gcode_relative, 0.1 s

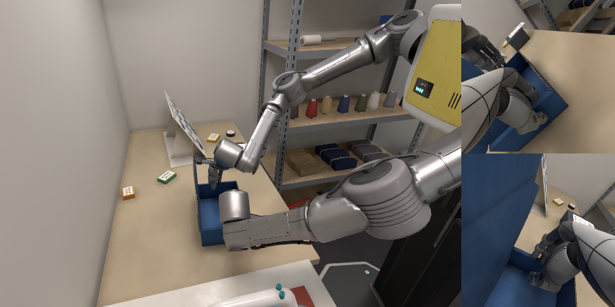R 714 -194 92, 17 1 -98, 3 -100 -1, 24, tips 15 30 134, 25 71 135, 7 68 134, -12 71 131. L 644 12 52, 7 0 -100, 6 100 0, 3, tips 17 -39 134, 25 -59 136, 5 -57 134, -11 -55 131. Base. Camera 691 599 700, -5 -86 -51, -100 6 0

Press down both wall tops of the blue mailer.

T1 G91 G1 X-0.3 Y0.3 Z-2.1 A0.0 B0.0 C0.0 S25.1
T1 M100 (middle) -0.1 1.2 -0.2
T1 M100 (ring) 0.0 1.1 0.3
T2 G91 G1 X0.0 Y0.0 Z0.0 A0.0 B0.0 C0.0 S0.0
